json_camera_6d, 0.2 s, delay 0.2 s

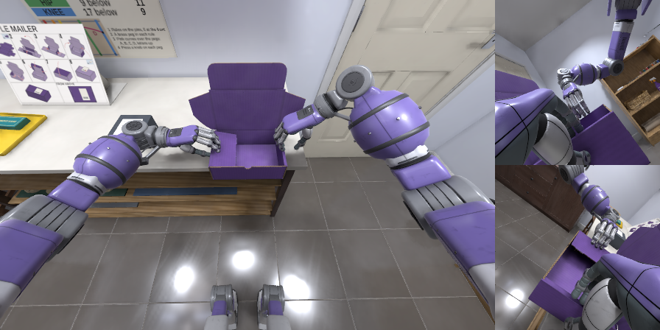R 135 -59 522, -1 55 83, -100 0 -2, 28, tips 15 26 124, 21 69 125, 4 68 126, -13 69 122. L -115 -44 540, 72 39 58, -70 40 60, 28, tips 15 -27 124, 21 -69 126, 4 -70 126, -13 -68 121. Base. Head 0 56. Camera 492, 0 -56 -83
{"right": {"position": [0.135, -0.059, 0.522], "rotation": [0.015, 0.832, -0.554, -1.000, 0.005, -0.020], "gripper": 0.028, "thumb": [0.015, 0.026, 0.124], "index": [0.021, 0.069, 0.125], "middle": [0.004, 0.068, 0.126], "ring": [-0.013, 0.069, 0.122]}, "left": {"position": [-0.115, -0.044, 0.540], "rotation": [0.002, 0.832, -0.555, -0.695, 0.400, 0.597], "gripper": 0.028, "thumb": [0.015, -0.027, 0.124], "index": [0.021, -0.069, 0.126], "middle": [0.004, -0.070, 0.126], "ring": [-0.013, -0.068, 0.121]}, "base": [0.000, 0.000, 0.000], "head": [0.001, 0.978]}

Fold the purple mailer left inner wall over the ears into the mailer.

{"right": {"position": [0.135, -0.055, 0.530], "rotation": [0.013, 0.828, -0.561, -1.000, 0.011, -0.008], "gripper": 0.034, "thumb": [0.015, 0.026, 0.124], "index": [0.020, 0.067, 0.125], "middle": [0.002, 0.082, 0.129], "ring": [-0.013, 0.069, 0.122]}, "left": {"position": [-0.110, -0.035, 0.555], "rotation": [0.004, 0.828, -0.561, -0.878, 0.272, 0.394], "gripper": 0.007, "thumb": [0.015, -0.033, 0.123], "index": [0.021, -0.062, 0.125], "middle": [0.004, -0.067, 0.125], "ring": [-0.013, -0.066, 0.121]}, "base": [0.000, 0.000, 0.000], "head": [0.001, 0.978]}
